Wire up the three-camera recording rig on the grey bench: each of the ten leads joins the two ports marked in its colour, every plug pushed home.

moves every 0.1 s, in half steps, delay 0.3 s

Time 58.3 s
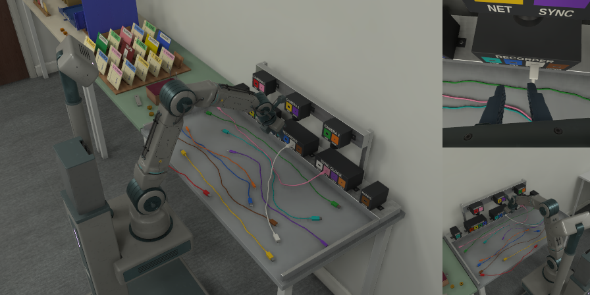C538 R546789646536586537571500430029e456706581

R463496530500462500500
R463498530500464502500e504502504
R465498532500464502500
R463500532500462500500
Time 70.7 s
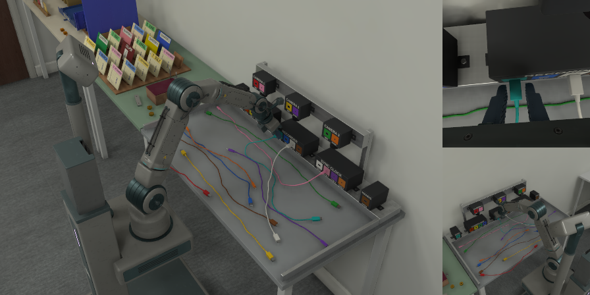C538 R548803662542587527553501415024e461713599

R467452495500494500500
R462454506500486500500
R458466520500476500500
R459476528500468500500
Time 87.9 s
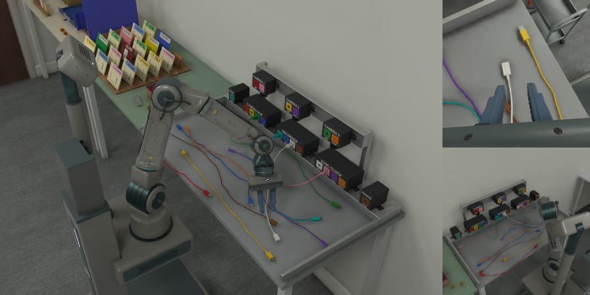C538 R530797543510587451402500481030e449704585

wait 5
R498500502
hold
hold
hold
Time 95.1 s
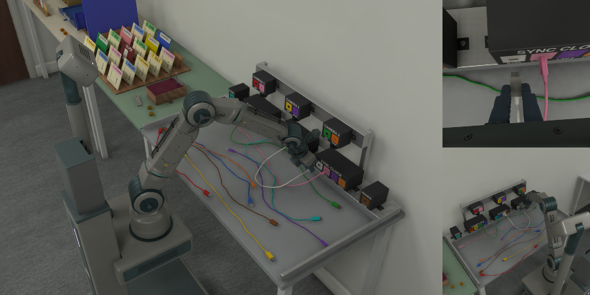C538 R576803607542587526554499416014e474714577

R515500511502498498500
R515500511
R515500509
R513500509
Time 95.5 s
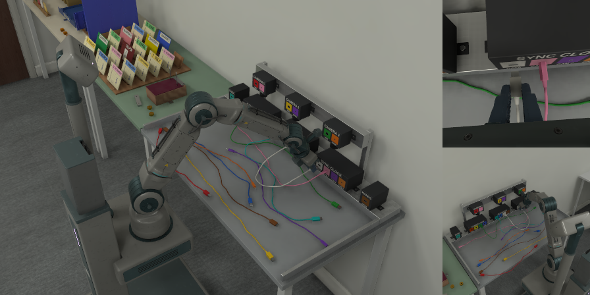C538 R578803608542587526554499416014e475715578

R515502511
hold
hold
R511502505
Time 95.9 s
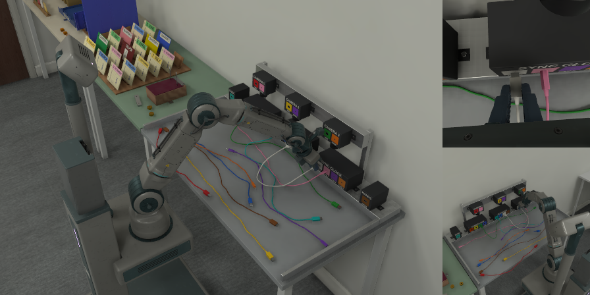C538 R580803609542587527555499416014e477717578

hold
R511502505
R517504508
R521506514
R521506512
R517506510
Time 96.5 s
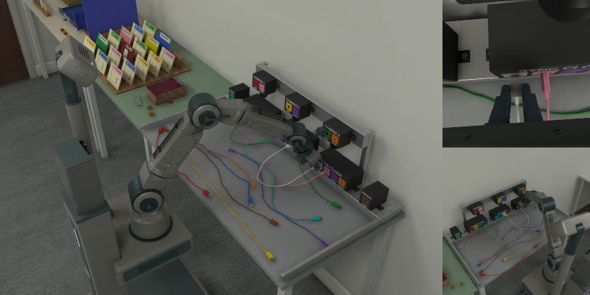C538 R581803610542587527555499416014e478717579

R511504505
R502502500
hold
R502500500
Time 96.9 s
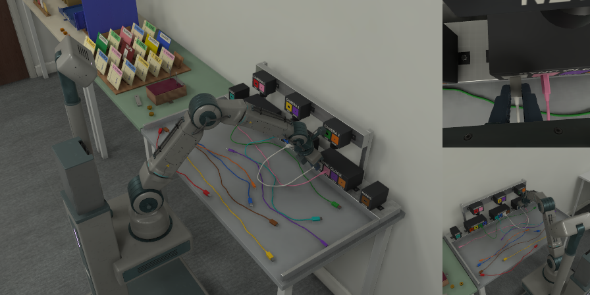C538 R581803610541587527555500416014e479718579

hold
R502500500
R502500500500500498510
hold
hold
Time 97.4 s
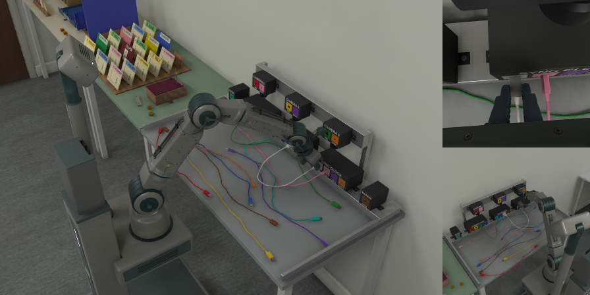C538 R581803610542587527555499416014e478717579

hold
hold
R498494496
R493486495
R487472491500502500500
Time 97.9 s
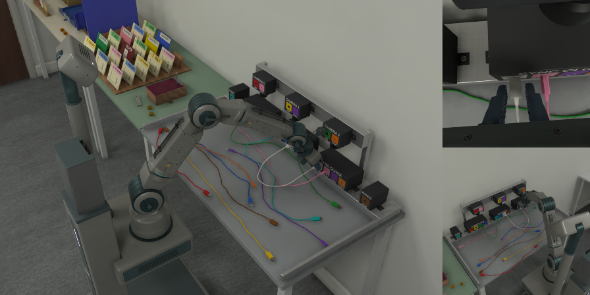C538 R581803610543586527555499416024e478717579

R481460488500502500504
R478454484500508500500
R482454480500516500500
R490462477500524500500
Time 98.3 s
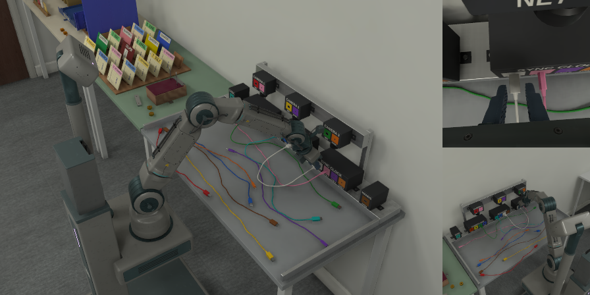C538 R580799609543586526554499416024e476716578

R497472472500532502500
R503480470500536502500
R507486467500536500500
R511490465500536498500
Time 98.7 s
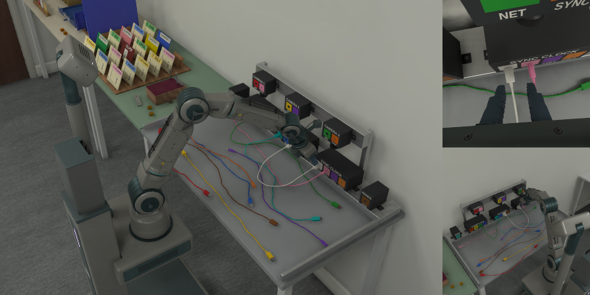C538 R577791605546586522545499411028e469711578

R513492465498536500500
R513496467498536500500e503510534
R515500466500536500500
R515504466500536500500
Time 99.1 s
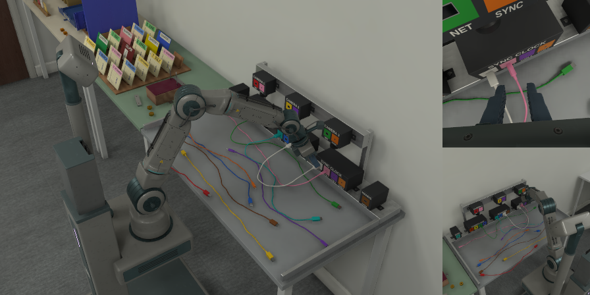C538 R578788597550586509518500402028e466711582

R517508464500536500500
R517510468500536498500
R515514470500536498500
R515516472500536500500
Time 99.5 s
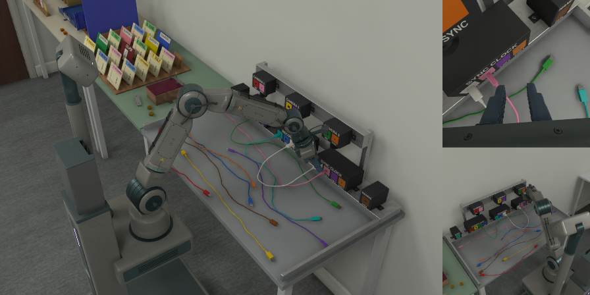C538 R581788590550587496492500400028e468713588

R515518472500536500500
R516522474498536500500
R514526477498536500500
R512528481500536500500
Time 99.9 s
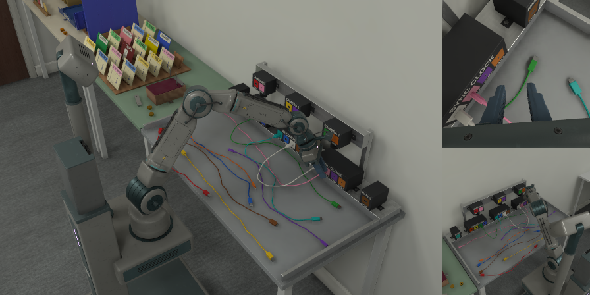C538 R584791585548587485470500405028e472717594

R512530481500536498500
R510534483500532498500
R511538485500528500500
R509534487500518500500
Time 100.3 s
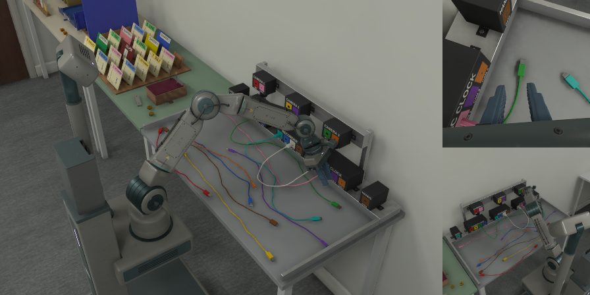C538 R587797579541587471443500418028e478725600

R507528489500510500500
R504516496
hold
hold
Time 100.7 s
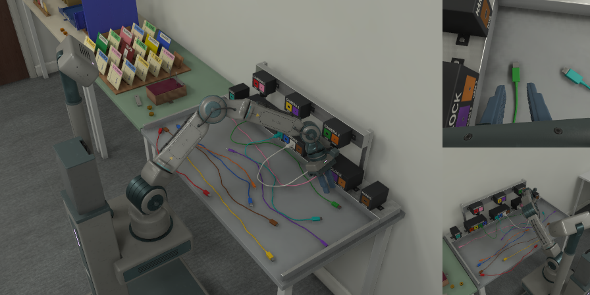C538 R590804576535587465430500429028e483732604

R500500500
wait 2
R504506498
R507514493500502500500
R513526487500504500500
R516534482500504500500
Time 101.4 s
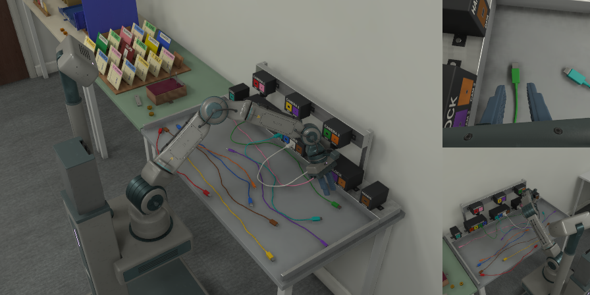C538 R590806576535587465429500429028e485734605

R518536482500504500500
R515534486
R511528491500502500500
R507524491
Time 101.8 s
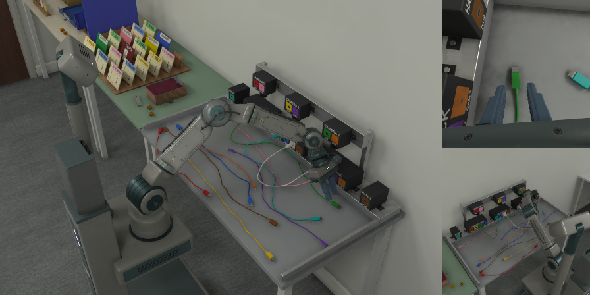C538 R592810574534587464428500431028e488737604

R504516496
R502510498
hold
hold
